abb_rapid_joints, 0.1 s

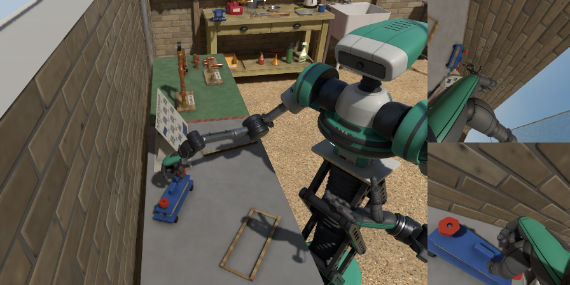R joints 32 31 -11 81 3 -85 52, 568 -429 136, 0 0 -100, 63 -78 1, 29, tips 15 16 125, 15 77 126, 7 43 74, -10 40 66, -21 39 59. L joints -9 32 20 123 130 -55 92, 394 209 448, 8 -64 77, -62 57 54, 96, tips 15 12 123, 21 -106 124, 4 -106 125, -13 -107 122, -28 -104 102. Torso joints 385. Base. Camera 1022 481 1028, -48 -66 -58, -80 60 -2
T_ROB_R: MoveAbsJ [31.8,30.8,-10.8,80.8,3.3,-85.0,52.5], vmax, fine, tool0;
T_ROB_R: g_MoveTo 29.0;
T_ROB_R: Set_thumb [15.0,16.3,124.6];
T_ROB_R: Set_index [15.3,77.2,125.7];
T_ROB_R: Set_middle [6.5,43.3,74.4];
T_ROB_R: Set_ring [-9.7,39.9,65.7];
T_ROB_R: Set_little [-21.1,39.3,59.3];
T_ROB_L: MoveAbsJ [-8.9,32.2,19.8,123.4,130.2,-55.5,92.0], vmax, fine, tool0;
T_ROB_L: g_MoveTo 96.0;
T_ROB_L: Set_thumb [15.1,12.0,123.1];
T_ROB_L: Set_index [21.1,-105.7,124.2];
T_ROB_L: Set_middle [4.0,-106.2,125.3];
T_ROB_L: Set_ring [-12.6,-106.9,121.5];
T_ROB_L: Set_little [-28.1,-104.4,102.2];
Set_torso [384.6];
Set_base [0.0,0.0,0.0];

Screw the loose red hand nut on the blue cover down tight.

T_ROB_R: MoveAbsJ [22.2,36.5,-4.4,89.5,10.2,-83.2,47.4], vmax, fine, tool0;
T_ROB_R: Set_thumb [15.1,16.2,124.6];
T_ROB_R: Set_index [15.3,77.1,125.6];
T_ROB_R: Set_middle [6.6,43.2,73.7];
T_ROB_R: Set_ring [-9.8,39.8,65.7];
T_ROB_R: Set_little [-21.6,39.4,58.7];
T_ROB_L: MoveAbsJ [-8.9,32.2,19.8,123.4,130.2,-55.4,92.0], vmax, fine, tool0;
Set_base [0.0,-0.1,0.0];
